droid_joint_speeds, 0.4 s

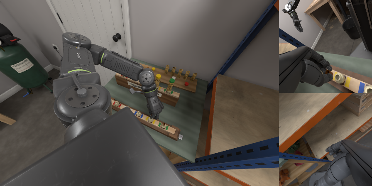R joints 110 126 -131 125 -76 57 -140, 264 -330 105, -14 87 -48, 76 -21 -62, 81, tips 13 -10 103, 18 89 104, 3 90 105, -11 90 102, -24 88 86. L joints 79 83 -105 134 105 -51 -63, 286 213 98, 0 0 -100, 17 98 0, 5, tips 13 -31 104, 20 -47 106, 5 -49 105, -8 -34 49, -18 -34 45. Torso joints 791. Base. Head 53 53. Camera 96 60 593, 36 49 -80, 80 -60 0

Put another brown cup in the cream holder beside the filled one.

[0.00, 0.00, 0.00, 0.00, 0.00, 0.00, 0.00, 0.00, 0.000, 0.000, 0.000, 0.000, 0.000, 0.000, 0.000, 0.000, 0.000, 0.000, 0.000, 0.000, 0.000, 0.000, 0.000, -0.01, -0.01, 0.00, -0.01, 0.00, 0.01, 0.00, 1.00, 0.000, 0.000, 0.000, 0.000, 0.000, 0.000, 0.000, 0.000, 0.000, 0.000, 0.000, 0.000, 0.000, 0.000, 0.000, 0.000, 0.000, 0.000, 0.000, 0.00, 0.00]
